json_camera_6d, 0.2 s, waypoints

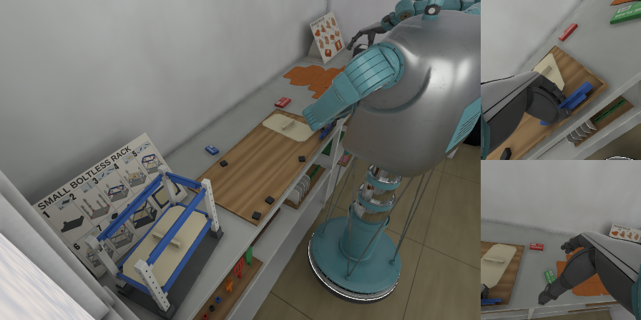R 553 -512 1277, -30 82 48, -47 -57 68, 96, tips 15 -12 123, 21 106 124, 4 106 125. L 425 -146 1358, 6 75 66, 80 36 -49, 10, tips 15 -33 124, 21 -59 125, 5 -59 125. Base. Camera 835, -6 -76 -65
{"right": {"position": [0.553, -0.512, 1.277], "rotation": [-0.830, 0.021, -0.558, -0.469, -0.568, 0.676], "gripper": 0.096, "thumb": [0.015, -0.012, 0.123], "index": [0.021, 0.106, 0.124], "middle": [0.004, 0.106, 0.125]}, "left": {"position": [0.425, -0.146, 1.358], "rotation": [0.600, -0.554, 0.577, 0.797, 0.356, -0.487], "gripper": 0.010, "thumb": [0.015, -0.033, 0.124], "index": [0.021, -0.059, 0.125], "middle": [0.005, -0.059, 0.125]}, "base": [0.000, 0.000, 0.000]}

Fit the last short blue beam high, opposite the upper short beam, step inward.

{"right": {"position": [0.553, -0.512, 1.277], "rotation": [-0.828, 0.026, -0.560, -0.472, -0.571, 0.672], "gripper": 0.096, "thumb": [0.015, -0.012, 0.123], "index": [0.021, 0.106, 0.124], "middle": [0.004, 0.106, 0.125]}, "left": {"position": [0.412, -0.164, 1.337], "rotation": [0.594, -0.556, 0.582, 0.802, 0.348, -0.485], "gripper": 0.000, "thumb": [0.014, -0.044, 0.121], "index": [0.021, -0.053, 0.122], "middle": [0.005, -0.054, 0.123]}, "base": [0.000, 0.001, 0.001]}
